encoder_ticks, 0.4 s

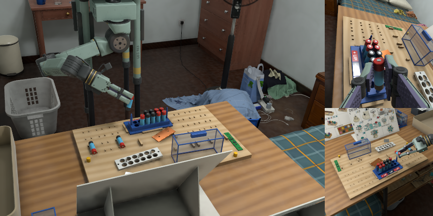R joints 89 74 -72 113 -55 67 -69, 679 -69 156, 35 80 -48, 92 -20 34, 17. Torso joints 593. Base. Camera 1818 -359 833, -79 31 -53, 34 94 4
3062,2894,1224,3339,1420,2815,1259,17,593,0,0,2048

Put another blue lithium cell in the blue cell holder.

3157,2824,1097,3460,1346,2565,1512,12,594,0,0,2048
